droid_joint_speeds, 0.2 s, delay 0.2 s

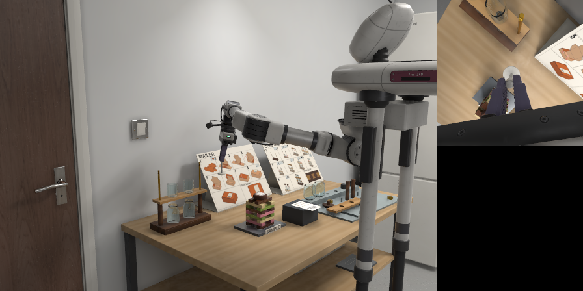R joints -52 102 85 90 89 95 90, 812 92 1064, 13 16 -98, 79 -62 0, 12. Torso joints 680. Base. Camera -399 1339 1419, 69 -70 -17, -71 -70 -1

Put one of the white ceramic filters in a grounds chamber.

[0.18, -0.02, 0.08, -0.88, 0.07, -0.06, 0.70, 1.00, 0.000, 0.000, 0.000, 0.00]
